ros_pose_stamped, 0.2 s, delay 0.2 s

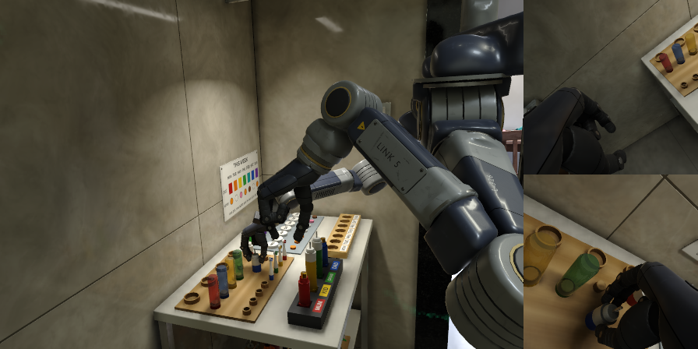R 568 -101 51, 0 0 -100, 96 -26 0, 24, tips 15 27 125, 24 67 125, 6 66 126, -10 40 66, -22 39 59. L 342 278 303, 0 0 -100, -100 1 0, 14, tips 15 -27 124, 15 -67 126, 6 -44 74, -10 -40 66, -21 -39 60. Base. Camera 154 843 545, 36 -90 -23, -93 -36 -6
right_pose: {position: {x: 0.5680, y: -0.1015, z: 0.0513}, orientation: {x: -0.795, y: -0.607, z: 0.001, w: 0.001}}
right_gripper: {position: 0.0240}
right_thumb: {thumb_x: 0.0147, thumb_y: 0.0273, thumb_z: 0.1245}
right_index: {index_x: 0.0236, index_y: 0.0666, index_z: 0.1251}
right_middle: {middle_x: 0.0064, middle_y: 0.0660, middle_z: 0.1256}
right_ring: {ring_x: -0.0097, ring_y: 0.0402, ring_z: 0.0659}
right_little: {little_x: -0.0217, little_y: 0.0394, little_z: 0.0593}
left_pose: {position: {x: 0.3420, y: 0.2781, z: 0.3031}, orientation: {x: -0.703, y: 0.711, z: 0.000, w: 0.001}}
left_gripper: {position: 0.0138}
left_thumb: {thumb_x: 0.0148, thumb_y: -0.0266, thumb_z: 0.1240}
left_index: {index_x: 0.0150, index_y: -0.0673, index_z: 0.1257}
left_middle: {middle_x: 0.0064, middle_y: -0.0435, middle_z: 0.0742}
left_ring: {ring_x: -0.0098, ring_y: -0.0404, ring_z: 0.0661}
left_little: {little_x: -0.0211, little_y: -0.0388, little_z: 0.0598}
base: {forward: 0.0000, left: 0.0000, turn_left: 0.000}

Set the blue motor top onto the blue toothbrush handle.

right_pose: {position: {x: 0.5673, y: -0.1016, z: 0.0506}, orientation: {x: -0.795, y: -0.607, z: 0.001, w: 0.000}}
right_gripper: {position: 0.0062}
right_thumb: {thumb_x: 0.0158, thumb_y: 0.0434, thumb_z: 0.1198}
right_index: {index_x: 0.0228, index_y: 0.0603, index_z: 0.1233}
right_middle: {middle_x: 0.0064, middle_y: 0.0572, middle_z: 0.1219}
right_ring: {ring_x: -0.0097, ring_y: 0.0402, ring_z: 0.0639}
right_little: {little_x: -0.0207, little_y: 0.0394, little_z: 0.0573}
left_thumb: {thumb_x: 0.0149, thumb_y: -0.0258, thumb_z: 0.1240}
left_index: {index_x: 0.0149, index_y: -0.0670, index_z: 0.1256}
left_middle: {middle_x: 0.0062, middle_y: -0.0436, middle_z: 0.0742}
left_ring: {ring_x: -0.0099, ring_y: -0.0405, ring_z: 0.0661}
left_little: {little_x: -0.0209, little_y: -0.0387, little_z: 0.0598}
base: {forward: 0.0001, left: 0.0001, turn_left: 0.000}
